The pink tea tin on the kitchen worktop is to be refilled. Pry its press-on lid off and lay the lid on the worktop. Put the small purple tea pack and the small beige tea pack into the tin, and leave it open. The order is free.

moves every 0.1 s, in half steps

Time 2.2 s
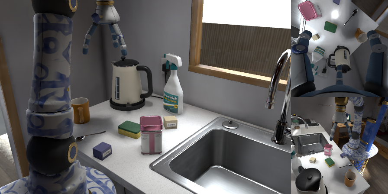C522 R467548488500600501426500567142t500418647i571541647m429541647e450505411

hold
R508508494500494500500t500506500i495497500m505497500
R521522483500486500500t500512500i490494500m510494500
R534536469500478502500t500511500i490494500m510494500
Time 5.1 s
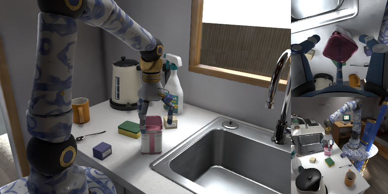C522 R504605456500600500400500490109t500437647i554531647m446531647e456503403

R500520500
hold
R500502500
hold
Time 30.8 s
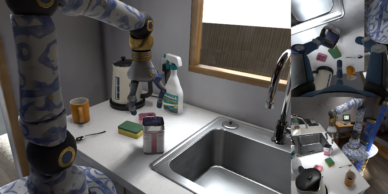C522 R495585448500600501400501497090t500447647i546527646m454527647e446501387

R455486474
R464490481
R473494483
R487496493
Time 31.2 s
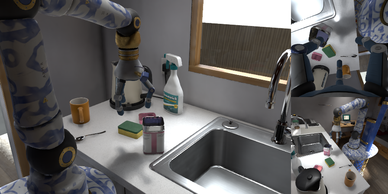C522 R487583444500600501400500497090t500447647i546527646m454527647e440501379

hold
hold
hold
R500500498
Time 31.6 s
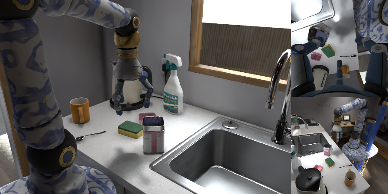C522 R487583444500600500400500497090t500447647i546527646m454527647e440501379

hold
R500500500
hold
hold
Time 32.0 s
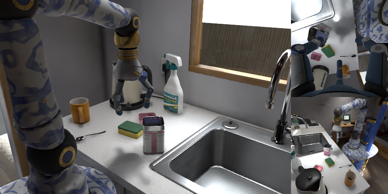C522 R487583443500600500400500497090t500447647i546527646m454527647e440501379

hold
hold
hold
hold
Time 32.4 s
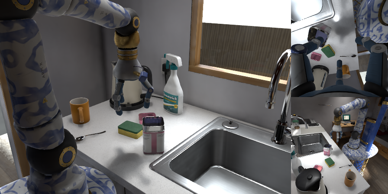C522 R487583443500600500400500497090t500447647i546527646m454527647e440501379

done
